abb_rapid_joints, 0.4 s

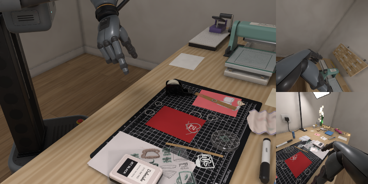R joints -51 87 54 125 -128 104 -41, 367 -520 154, 40 -22 -89, -45 -89 2, 71, tips 17 -13 122, 29 105 124, 6 44 75, -13 40 67. L joints 80 63 -40 119 -129 74 -41, 556 -14 399, 51 -79 -34, -81 -57 9, 96, tips 17 13 122, 29 -106 124, 6 -107 125, -18 -107 121. Torso joints 524. Camera 276 -1144 445, 16 84 -52, 98 -20 -2
T_ROB_R: MoveAbsJ [-50.6,87.3,54.3,124.8,-127.9,103.7,-41.0], vmax, fine, tool0;
T_ROB_R: g_MoveTo 70.8;
T_ROB_R: Set_thumb [16.8,-13.0,121.8];
T_ROB_R: Set_index [29.0,104.9,123.5];
T_ROB_R: Set_middle [5.6,43.9,75.2];
T_ROB_R: Set_ring [-13.1,40.1,67.1];
T_ROB_L: MoveAbsJ [79.7,62.6,-40.3,119.5,-129.1,73.8,-40.6], vmax, fine, tool0;
T_ROB_L: g_MoveTo 96.0;
T_ROB_L: Set_thumb [16.8,12.6,122.0];
T_ROB_L: Set_index [29.1,-105.9,123.5];
T_ROB_L: Set_middle [5.6,-106.9,124.6];
T_ROB_L: Set_ring [-18.0,-107.0,121.0];
Set_torso [524.3];

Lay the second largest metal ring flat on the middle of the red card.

T_ROB_R: MoveAbsJ [-48.4,108.6,35.9,108.3,-117.6,92.9,-32.8], vmax, fine, tool0;
T_ROB_R: g_MoveTo 71.0;
T_ROB_R: Set_thumb [16.8,-12.7,121.9];
T_ROB_R: Set_index [29.1,104.9,123.5];
T_ROB_R: Set_middle [5.6,44.2,75.3];
T_ROB_R: Set_ring [-12.9,40.2,67.0];
T_ROB_L: MoveAbsJ [79.7,62.6,-40.3,119.5,-129.1,73.7,-40.6], vmax, fine, tool0;
